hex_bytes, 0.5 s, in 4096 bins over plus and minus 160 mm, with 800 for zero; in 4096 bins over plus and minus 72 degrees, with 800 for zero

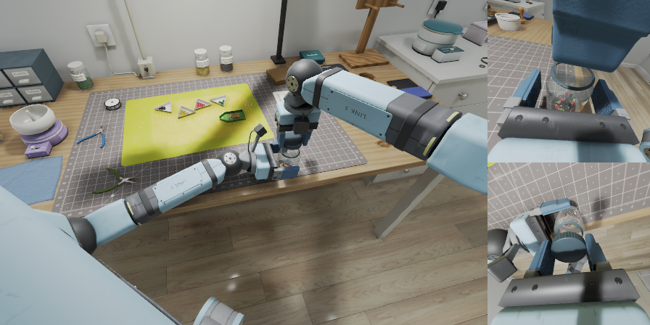R 128 445 476, 0 100 0, 99 0 12, 53. L 129 524 475, 98 9 17, 17 0 -98, 86. Camera 576, 0 75 66, 100 0 0

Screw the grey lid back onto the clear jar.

7FF7FA8A28008008008BA8017FF802800800800700
